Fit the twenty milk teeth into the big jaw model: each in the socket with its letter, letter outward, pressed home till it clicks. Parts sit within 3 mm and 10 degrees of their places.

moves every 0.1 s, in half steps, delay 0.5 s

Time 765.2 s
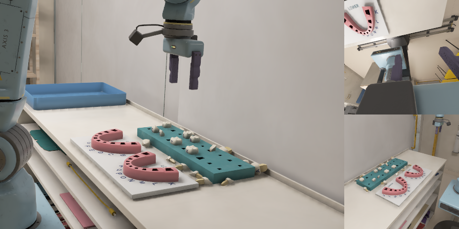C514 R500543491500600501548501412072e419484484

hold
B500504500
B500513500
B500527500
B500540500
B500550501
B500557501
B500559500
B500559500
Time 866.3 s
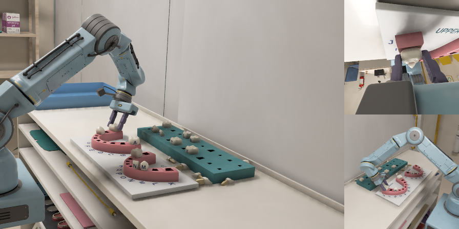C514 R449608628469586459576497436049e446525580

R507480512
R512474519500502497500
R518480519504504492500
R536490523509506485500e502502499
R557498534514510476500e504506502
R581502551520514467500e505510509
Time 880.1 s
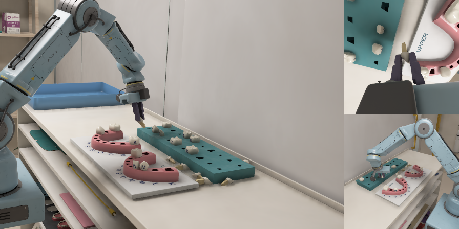C514 R473600621515597481449491415015e432506568

R456500440525494539500
R463500453522496531500
R473502465516496523500
R483504478511498514500
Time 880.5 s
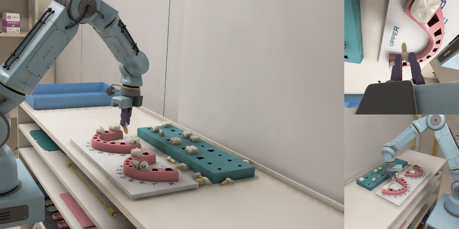C514 R462600608486599498455492411015e434502553

R491504489506500508500
R496502495
hold
hold
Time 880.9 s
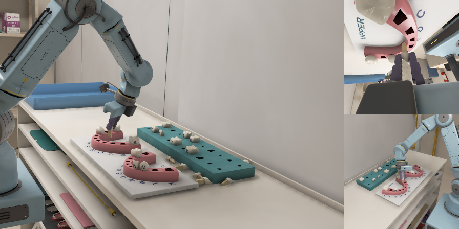C514 R453600595460590515460497408015e438502535

hold
R502506499502502499500
R502514496505502496500
R500518497505502496500
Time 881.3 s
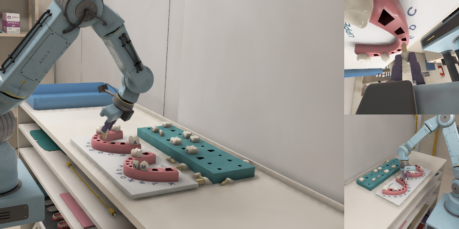C514 R450601592453586519461500408015e440503531

R499520498
R500522500
R500522500
R500520500
R498520501
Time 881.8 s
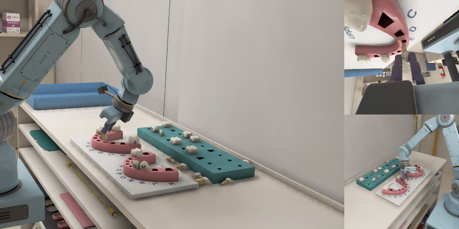C514 R450603591455586522460502408015e440503530

R498520501
R496520501
hold
hold
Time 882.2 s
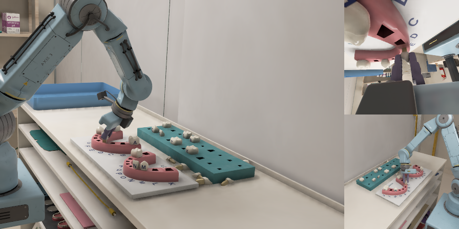C514 R450607591455586522460503408015e443505530

R498512501
R500506500
R500500500
R500496500
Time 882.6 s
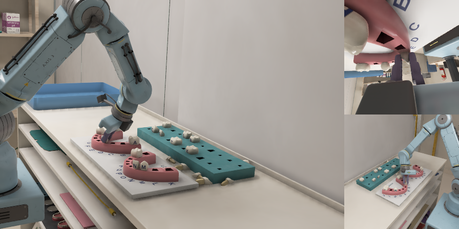C514 R450609591455586522460503408015e444506531

hold
hold
R502496499500500500540
R502496499500500500540
R502496499498500501540
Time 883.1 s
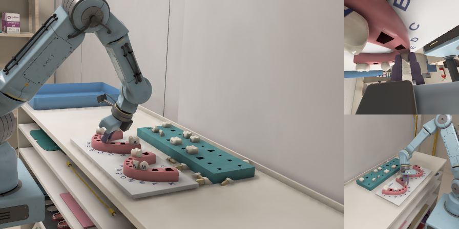C514 R450609591455587522460503408015e444506531

R499500498
hold
hold
R503492498
R513474495
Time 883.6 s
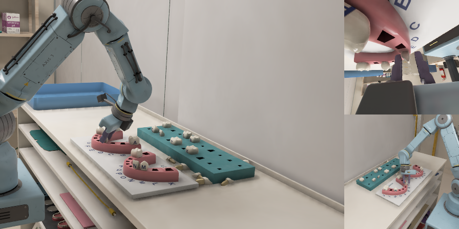C514 R450608591455587522460503408039e444506531

R525466493500498497500e486490485
R533470497502496493500
R556480497506488485500
R588490495509480475500
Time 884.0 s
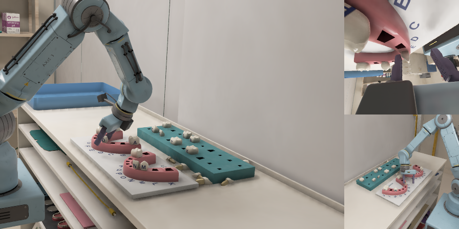C514 R450608591455586522460502408056e444506531

R613500492509474470500
R625502494510470467500
R632504493509468463500e539534495
R633504492506468462500e539536495
